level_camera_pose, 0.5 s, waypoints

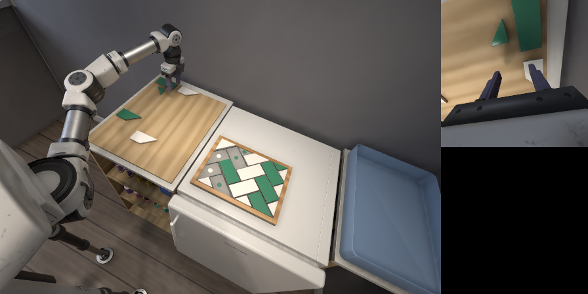R -138 619 805, 0 100 -1, 43 1 90, 58. Base. Camera 1537, 10 80 60, 99 -13 0
R466655451500600499543501590058 B500500500

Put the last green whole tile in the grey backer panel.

R456660469500600500543500590058
